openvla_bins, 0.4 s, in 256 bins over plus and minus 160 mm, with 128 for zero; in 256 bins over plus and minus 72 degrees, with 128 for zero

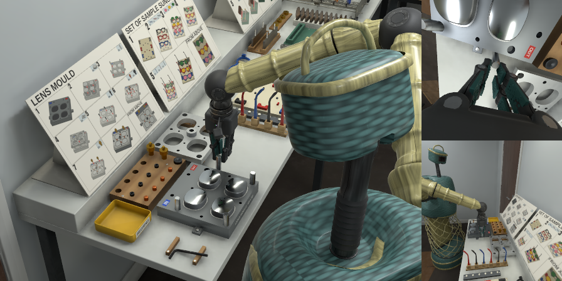R 33 33 1718, 3 77 63, -91 -24 34, 15. Base. Camera 1115, -1 -81 -59

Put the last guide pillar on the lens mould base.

127 129 127 123 127 130 0 128 128 128
